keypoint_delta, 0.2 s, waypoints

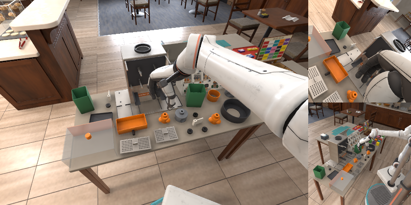R 35 461 435, 5 100 -5, -60 7 80, 71, tips 22 19 177, 33 112 178, 9 111 178, -14 57 93, -31 55 84. Base. Camera 827, 0 74 67, 100 0 0

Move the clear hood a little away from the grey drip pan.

R443530489499503522489497482t500509500i500496500m500496500r500500500l501500501
